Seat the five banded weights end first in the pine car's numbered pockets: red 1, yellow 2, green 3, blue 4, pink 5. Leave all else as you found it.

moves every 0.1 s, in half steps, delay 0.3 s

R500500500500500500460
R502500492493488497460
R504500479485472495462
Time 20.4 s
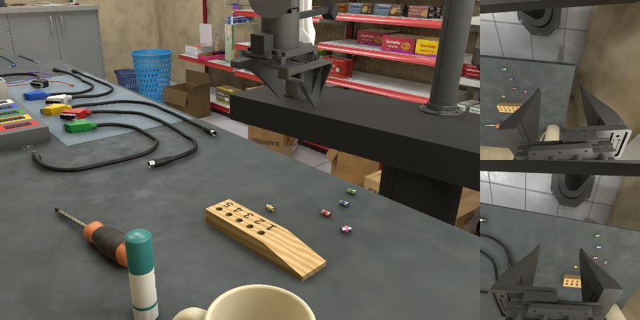C522 R525547427500600499573499431075 L586539369501600500571499430075

R507504461476452491500
R510512443468434489500
R511520426460422489500
R513526413456414489500
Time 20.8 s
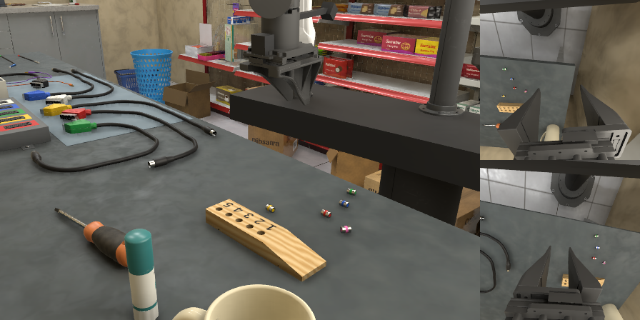C522 R526547426502600496577496437026 L586539369501600500571499430075

R512526404452410494500
R512524397449408496500
R514524396446408500500
R516524395444408504500
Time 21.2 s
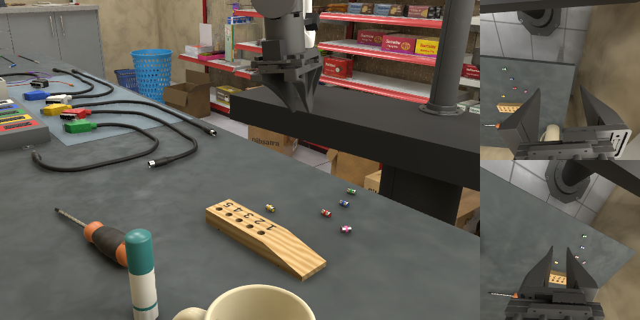C522 R527551415511597481595483473026 L586539369501600500571499430075

R517524396443410506500
R517524396440410509500
R517524401441414510500
R516524406440416513500
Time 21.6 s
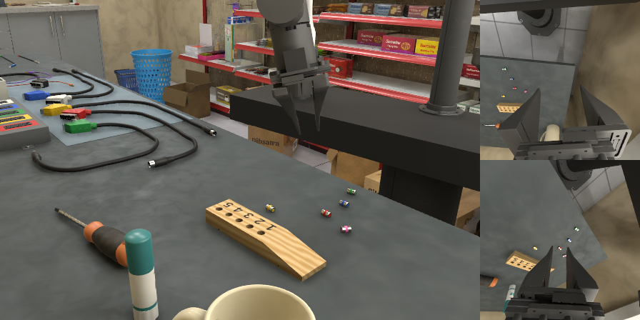C522 R529554404520592468598482510026 L586539369501600500571499430075

R516524415443424514500
R516524430448432515500
R511522444456444513500
R507520458466456509500
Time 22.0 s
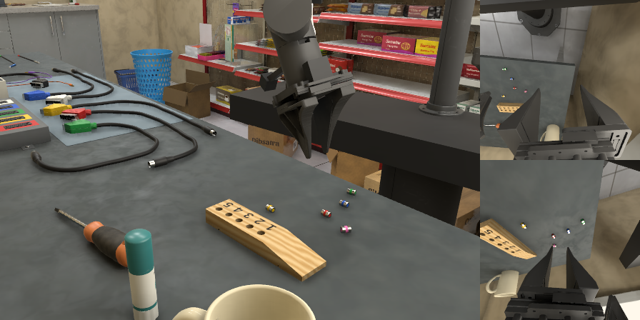C522 R532559393532584455586495551026 L586539369501600500571499430075

R501516471474468507500
R500512481
hold
R501504490
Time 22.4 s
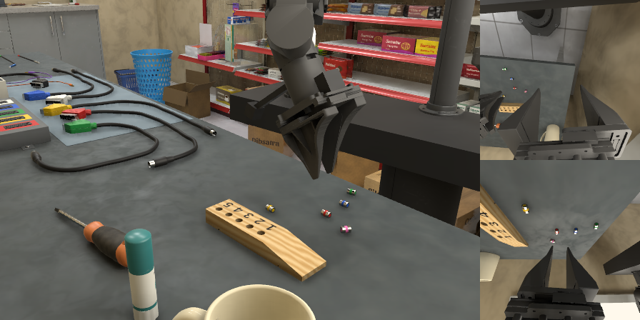C522 R532563388537579451575506566026 L586539369501600500571499430075

hold
hold
hold
hold
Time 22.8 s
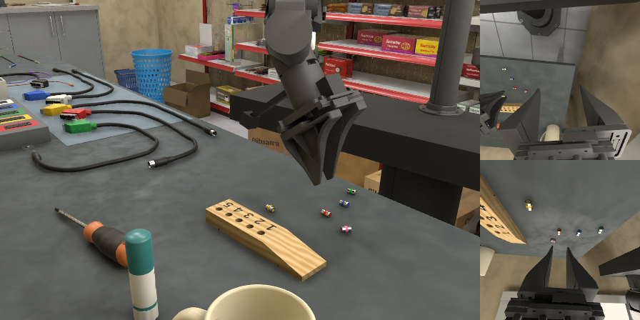C522 R532563387538577449572510569026 L586539369501600500571499430075

hold
R503498482488498496500
R506498471479498489500
R504514472476498487500
R502530480476498484500
R502542487483498487500
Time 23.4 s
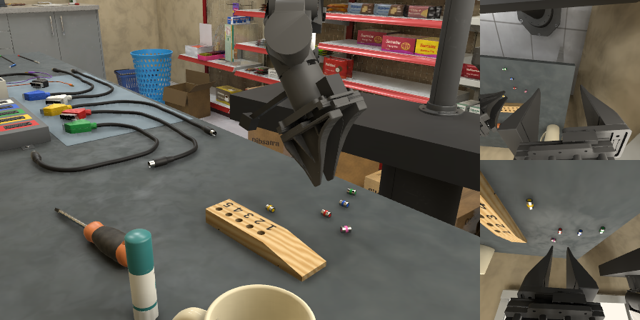C522 R532564387539576448572511569026 L586539369501600500571499430075

R502544492488498488500
R504534491
R503524493
R503516493495500496500
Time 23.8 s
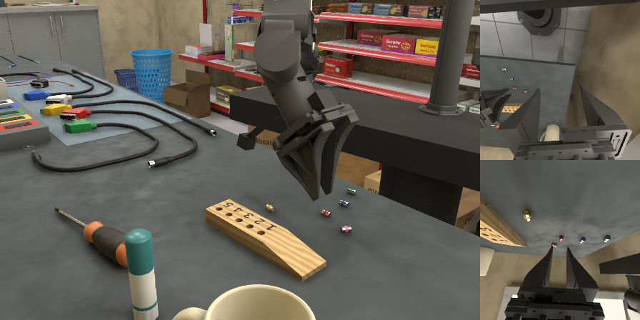C522 R532570386543570443572511568026 L586539369501600500571499430075

R503508493
R503504493498500497500
hold
hold
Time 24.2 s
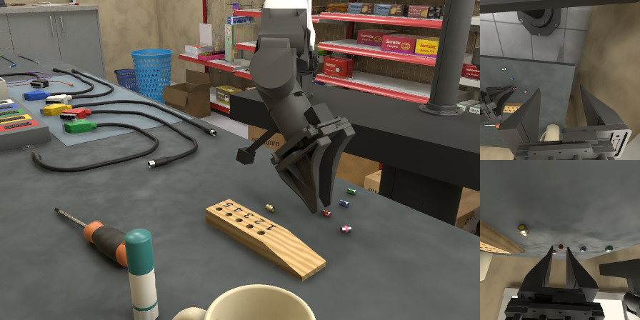C522 R532574386544568442572511568026 L586539369501600500571499430075

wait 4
R503502498499500498500
R505504497500502500500
R508506498
R504508500
R502508499
hold
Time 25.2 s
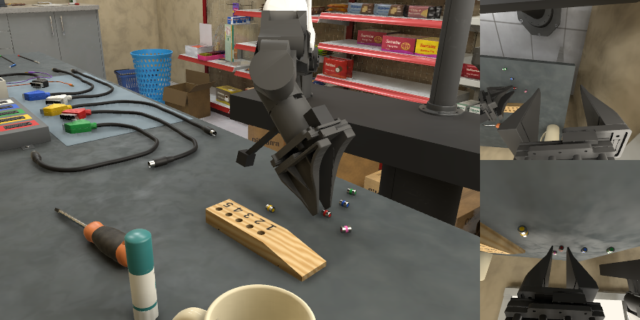C522 R533574386545568442572511569026 L586539369501600500571499430075

hold
R498504497501502502495
hold
R499504498500502500495
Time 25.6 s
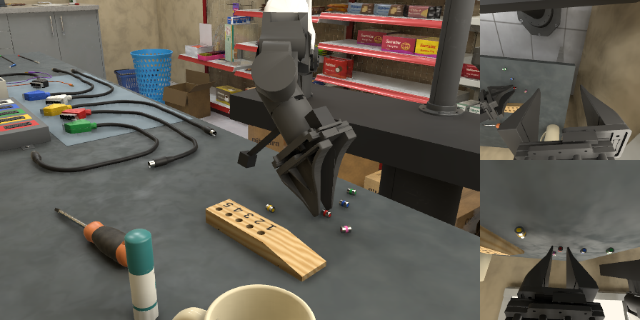C522 R533574386545568442572511569026 L586539369501600500571499430075

hold
R498504501500502500495
hold
R498504501501500502497
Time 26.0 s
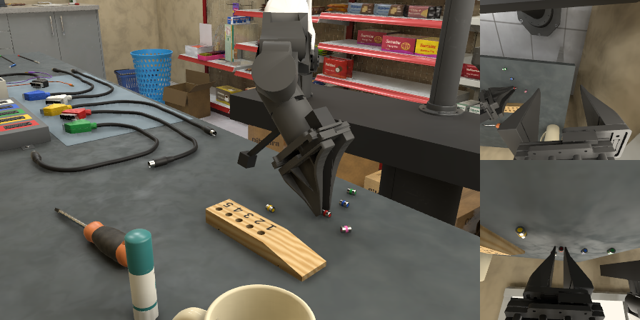C522 R533574386545568442572511568016 L586539369501600500571499430075

hold
R498504501501502502497
hold
hold
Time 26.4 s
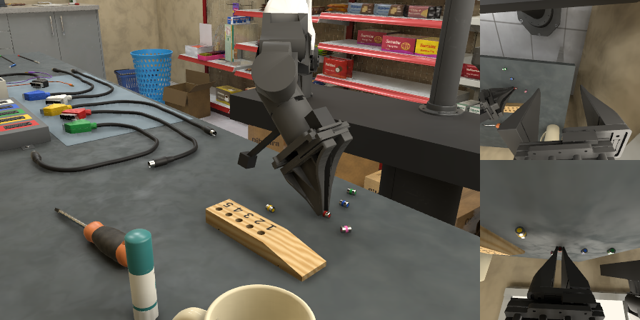C522 R533574386545568442572511568008 L586539369501600500571499430075

R486496516508496516500
R472486524514490534500
R455464515515482556500
R443446499514472573500
R435448486514464585500
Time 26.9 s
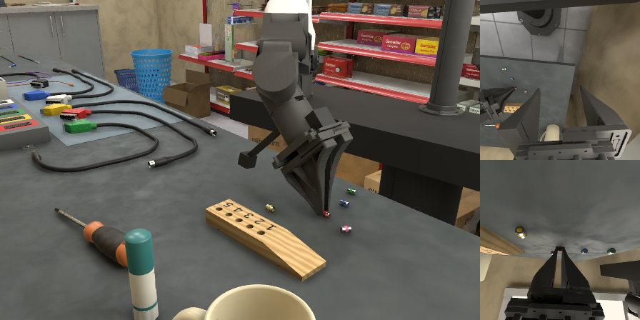C522 R532573386542571443570514570008 L586539369501600500571499430075

R430460482517458590500
R427478484524454593500
R423492486531450593500
R424494483534448591500
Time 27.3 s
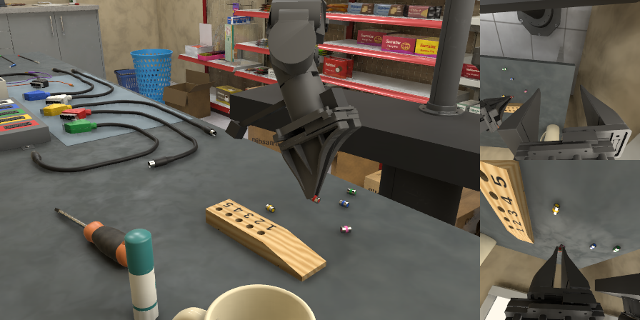C522 R526563379522582448550536578008 L586539369501600500571499430075

R425494477536446590500
R429496475539444587500
R432498473540446581500
R439504474537450573500
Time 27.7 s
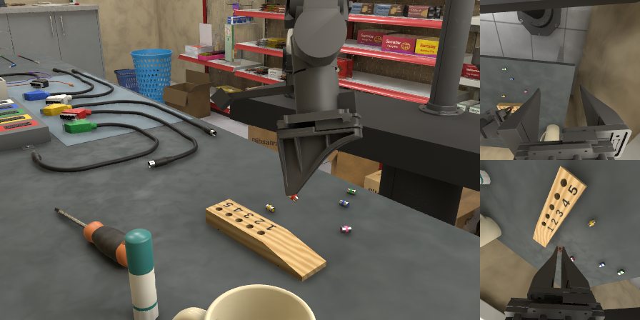C522 R518561374500590457520542588008 L586539369501600500571499430075

R449508477536456563500
R461514486531464551500
R471518492526472538500
R483518499519480528500
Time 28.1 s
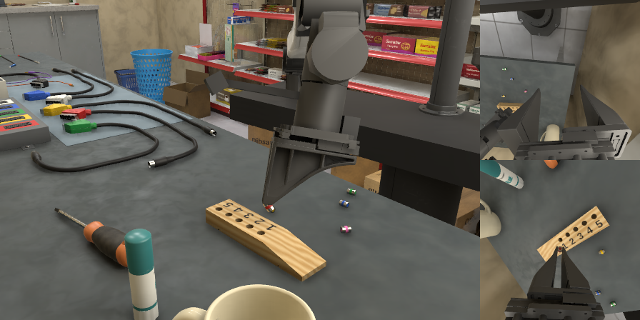C522 R511561367478591466487532594008 L586539369501600500571499430075

R490516503
R493508504510492513500
hold
R497504502
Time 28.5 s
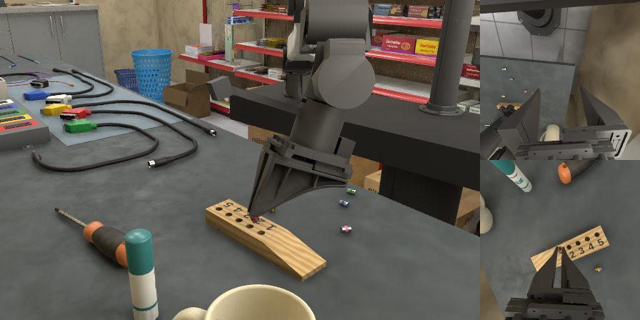C522 R508564365467590472472520594008 L586539369501600500571499430075

hold
hold
hold
hold
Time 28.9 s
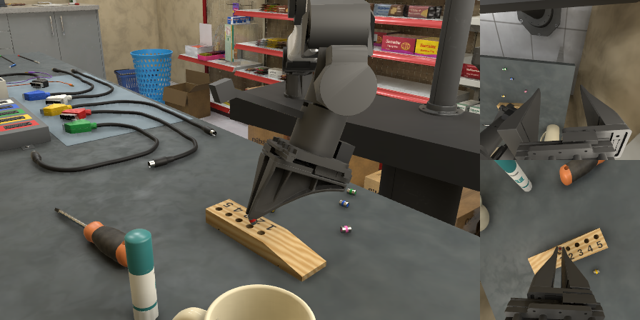C522 R508564365466590472471518594008 L586539369501600500571499430075

R502506499499500503500
R506508499498502501500
R510512497
R512510493
R509512492
R506512494
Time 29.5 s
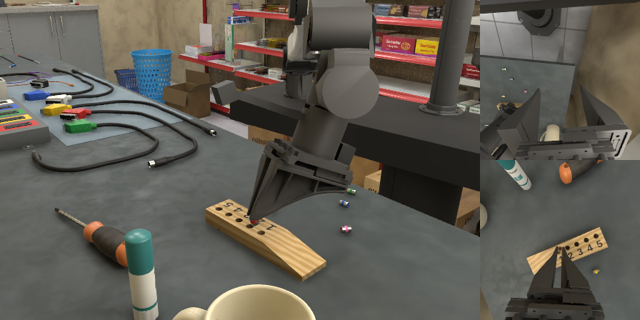C522 R509565366466590473471517594008 L586539369501600500571499430075

R502514496
R499516498
R493514500499502503500
R486510499499502505500
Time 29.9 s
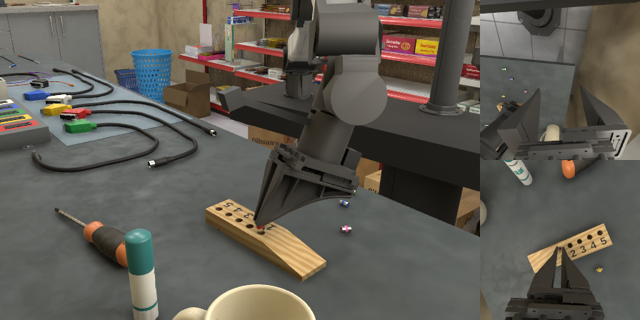C522 R510566365466590472471518594008 L586539369501600500571499430075

R483504499500502512500
R486500499500502519500
R488496500500504528500
R490494503499506533500
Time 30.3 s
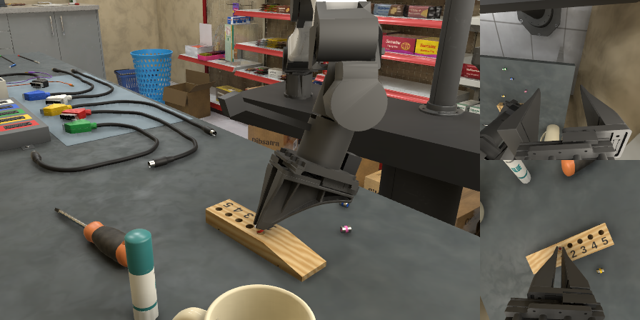C522 R509568365465590473471517594008 L586539369501600500571499430075

R495498503501506539500
R498500504502506541500
R500506504502506538500
R503510505503504531500
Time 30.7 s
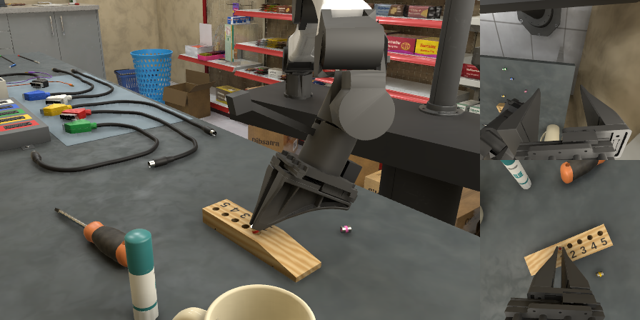C522 R510568366453584474470512595008 L586539369501600500571499430075

R503510505503502520500
hold
hold
hold
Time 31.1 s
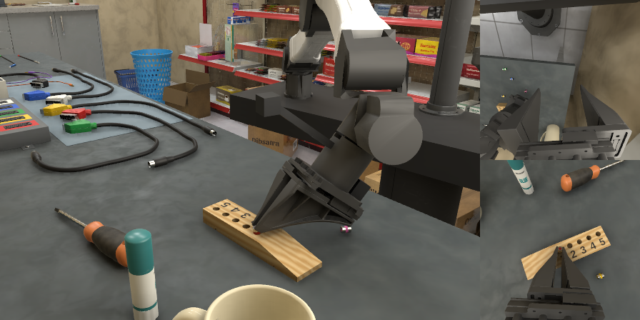C522 R510569366441577475469507595008 L586539369501600500571499430075

R499506503501502502500
hold
hold
R500506504501502502509
hold
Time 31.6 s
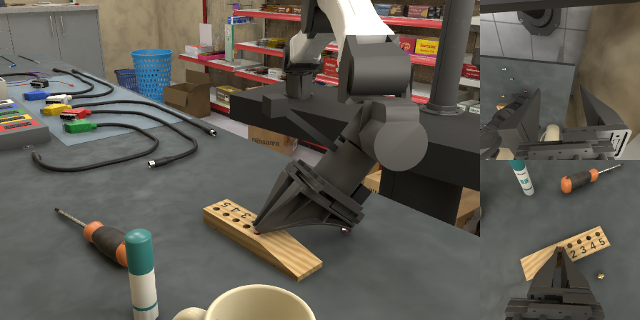C522 R510569366440576476469506595008 L586539369501600500571499430075

hold
hold
hold
hold
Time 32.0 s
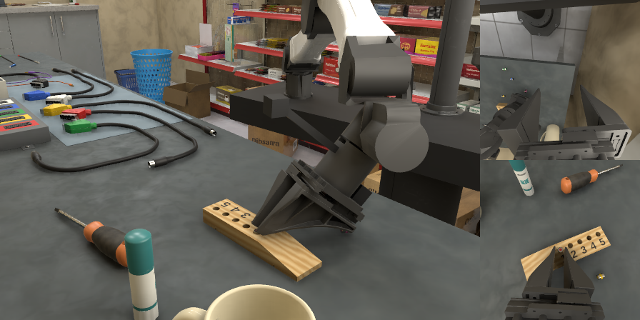C522 R510569366440576476469506595017 L586539369501600500571499430075

R502500508495510484500
R507490512489518470500
R512480516479528450500
R518470522472536438509
R520470525465542427500
R525478529462546422500
R527488533464546417500
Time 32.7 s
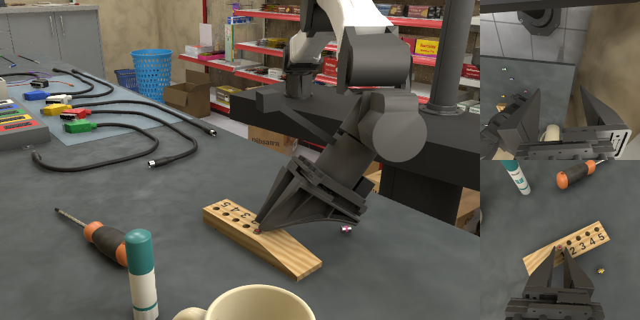C522 R510565367449582474480517596025 L586539369501600500571499430075

R529492532464548417500
R528494530462548415500
R529494529464546414500
R529494529466546413500
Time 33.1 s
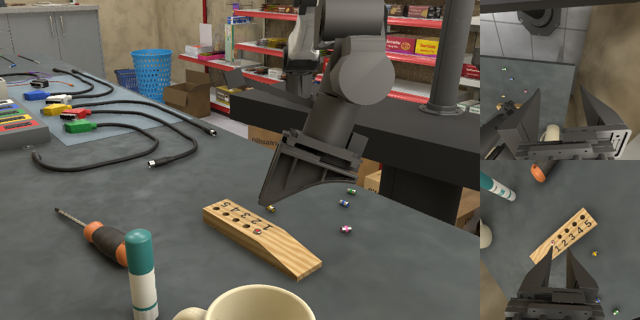C522 R511562373472591470509534594026 L586539369501600500571499430075

R528492527468544412500
R525492529470542413500
R520492530472538416500
R516496530477534423500
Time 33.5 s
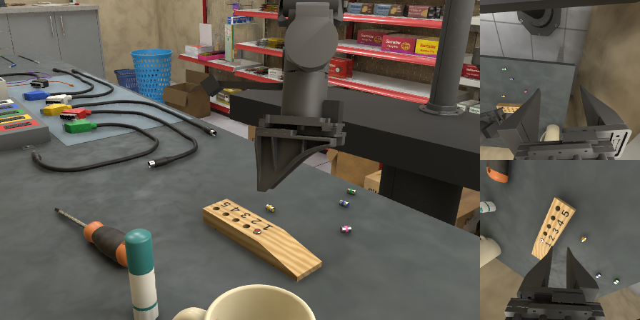C522 R511562381502592460546535582026 L586539369501600500571499430075

R511500526479530431500
R510504520485524444500
R509504511487518456500
R508502502490512468500
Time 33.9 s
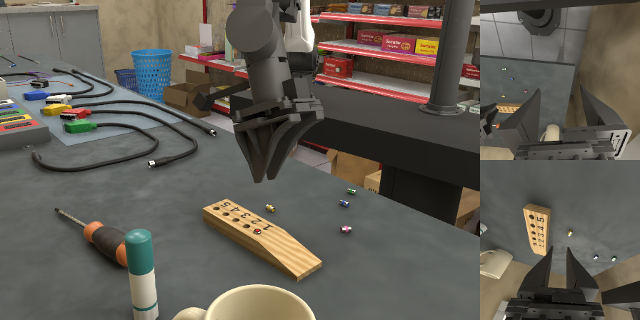C522 R510563389523584451570521569026 L586539369501600500571499430075

R507498496
R508494493493504488500
hold
R506494494
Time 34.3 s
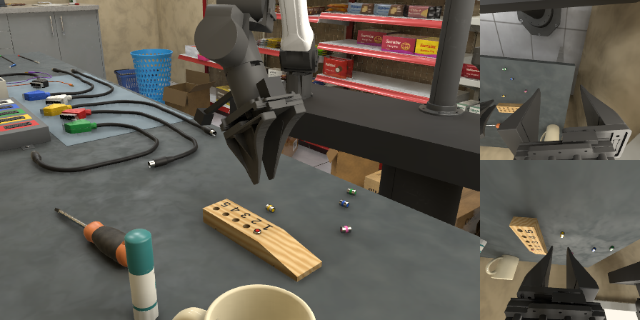C522 R510565391532579447576512563026 L586539369501600500571499430075

hold
hold
hold
hold
R503488482487500494500
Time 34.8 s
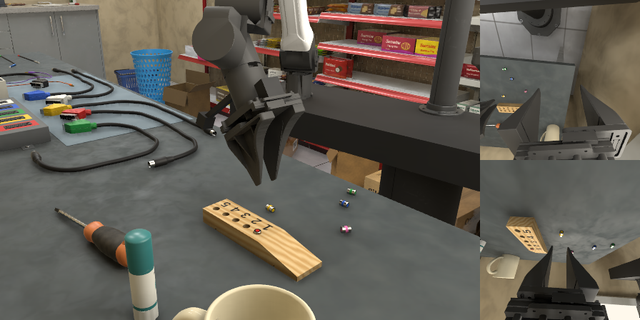C522 R511565390533578446577511563026 L586539369501600500571499430075

R505488469478498490500
R505504474474498488500
R506522482476498487500
R505534492481498488500
R502536496487500489500
R504532495
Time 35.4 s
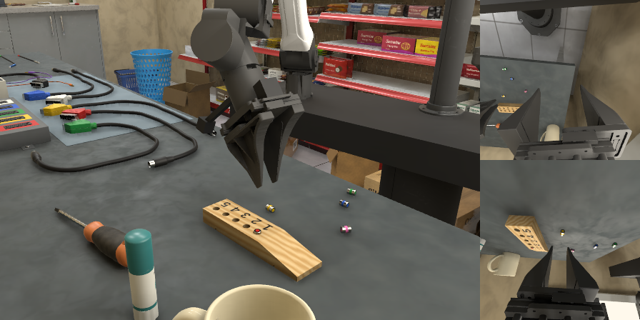C522 R511566389535573442577512562026 L586539369501600500571499430075

R504526495493500492500
R504516495
R503508493
hold
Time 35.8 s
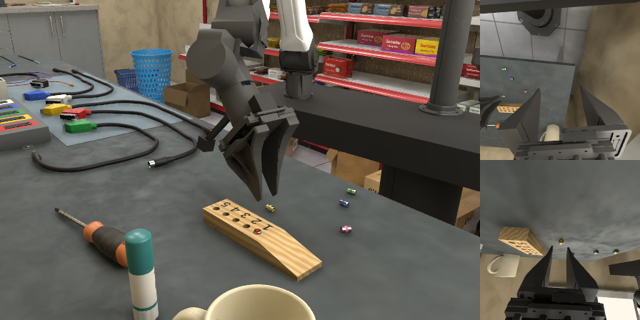C522 R511572391538570439578511562026 L586539369501600500571499430075

hold
R502502496499500498500
R503502498
hold
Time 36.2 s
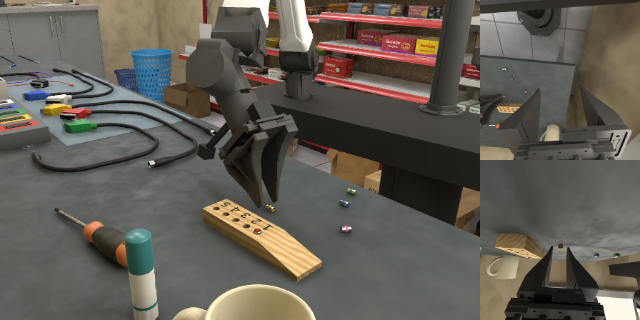C522 R511574390539568438578512562026 L586539369501600500571499430075

hold
hold
R502504499499500498500
R503506501
R503508501
R505510501
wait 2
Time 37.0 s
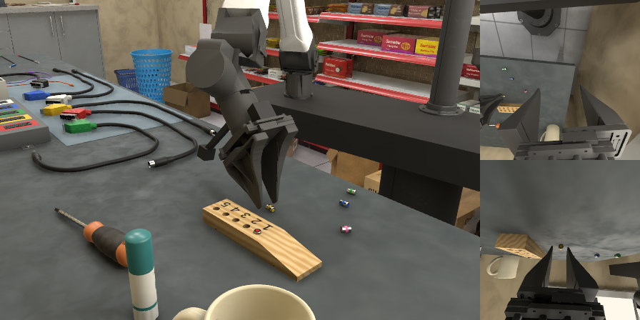C522 R512574390539568438578512562026 L586539369501600500571499430075

hold
R501502497499500498495
hold
R502502499501500497495
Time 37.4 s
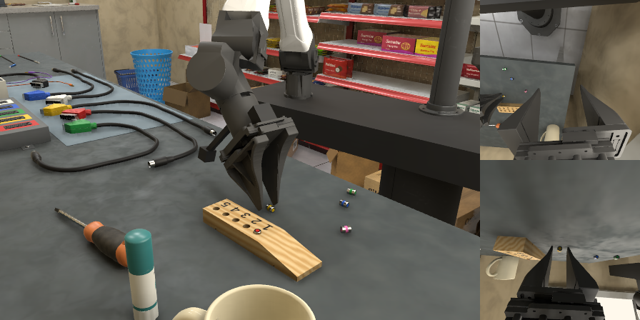C522 R512575390539568438577512562025 L586539369501600500571499430075

hold
R502502499499500498495
R502502499
R502502499501500497497
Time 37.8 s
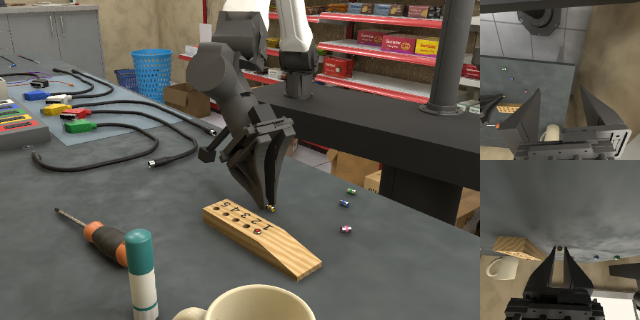C522 R512575390539568438578512562011 L586539369501600500571499430075

hold
R503502498499500498497
hold
R503502501
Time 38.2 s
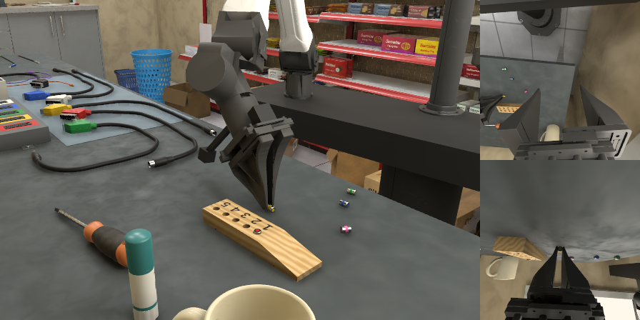C522 R512575390539568438578512562008 L586539369501600500571499430075

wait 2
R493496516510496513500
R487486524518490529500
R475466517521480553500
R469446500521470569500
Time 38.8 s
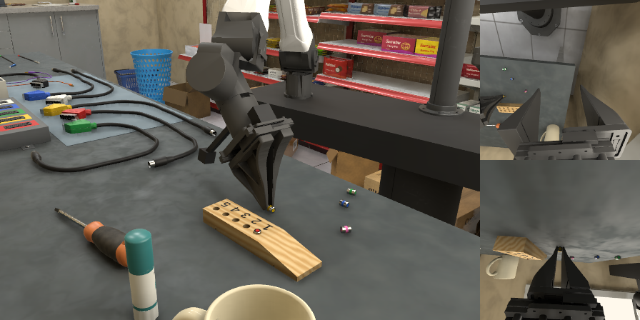C522 R512575390540567438577512562008 L586539369501600500571499430075

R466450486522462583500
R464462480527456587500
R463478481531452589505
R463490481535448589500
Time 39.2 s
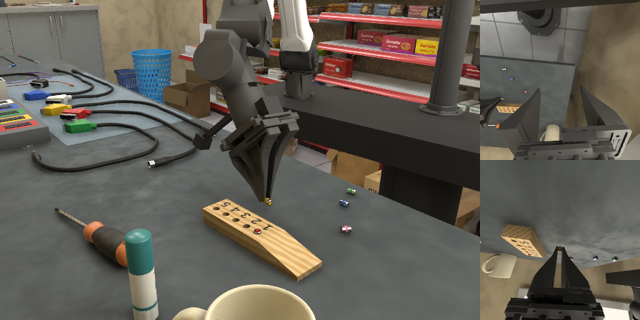C522 R510567387528578444565527571009 L586539369501600500571499430075

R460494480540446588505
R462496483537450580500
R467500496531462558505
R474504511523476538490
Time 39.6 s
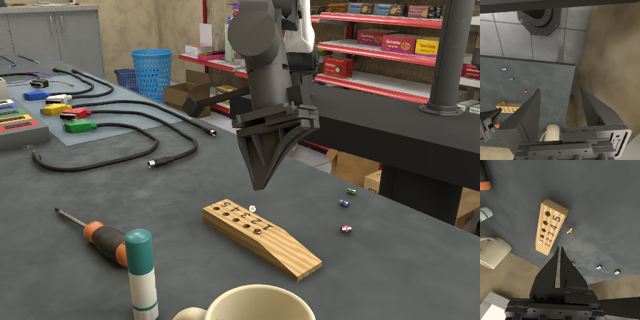C522 R508563379506589455534541585002 L586539369501600500571499430075

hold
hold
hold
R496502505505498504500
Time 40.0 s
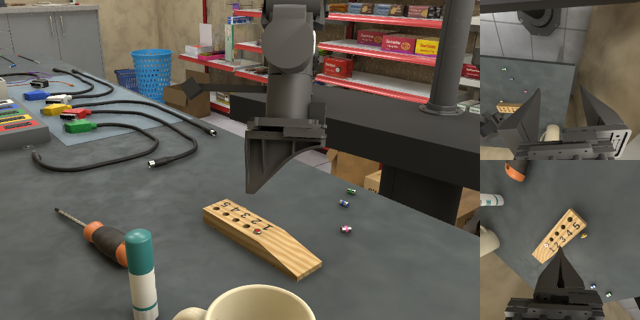C522 R505562378491593464513537592000 L586539369501600500571499430075

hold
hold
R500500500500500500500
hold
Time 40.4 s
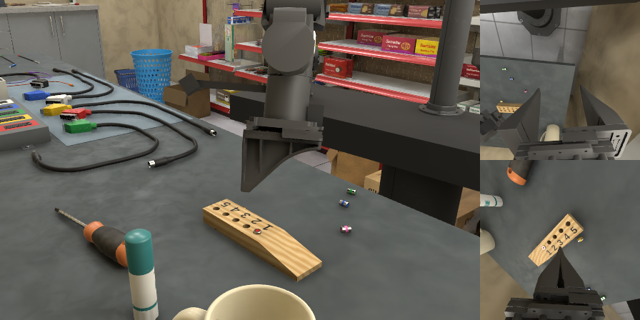C522 R504562378489593465511536593000 L586539369501600500571499430075

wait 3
R505498497493510488518
R510496494485522476500
R510494497480536463500
R508490502474546453500
R504490507474554446500
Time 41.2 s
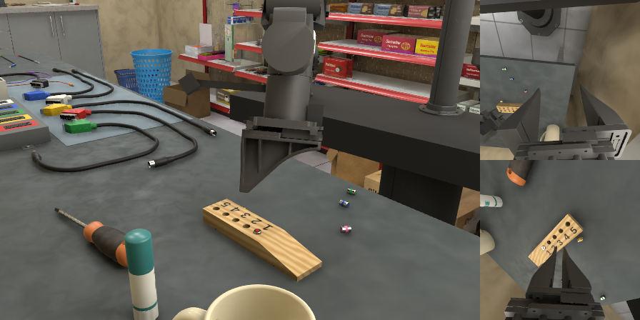C522 R504562379490593465514536592018 L586539369501600500571499430075

R504492514474556441500
R504492514474556438500
R506492517475556436500
R504492518475554436500
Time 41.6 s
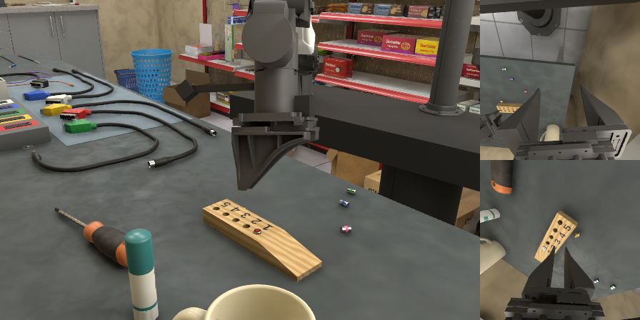C522 R503562382502590456545538581018 L586539369501600500571499430075

R503492520478552436500
R500496519479548442500
R498498515482542448500
R500500512486532457500
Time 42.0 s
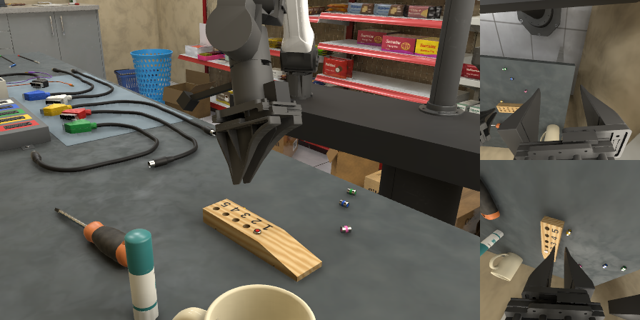C522 R501562387512585448570529565018 L586539369501600500571499430075

R500500504489524467500
R503498501491516477500
R505498497493510485500
hold
